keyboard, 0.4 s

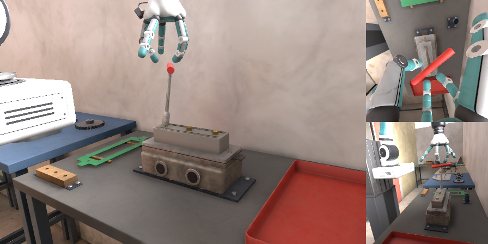R -43 26 734, 0 100 0, 99 0 -11, 44, tips 0 -30 146, 112 -37 129, 17 24 146, -18 24 146, -113 -36 129. Camera 350, -1 27 96, 100 4 0

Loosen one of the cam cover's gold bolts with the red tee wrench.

> a4 f20 w4 q9 x1
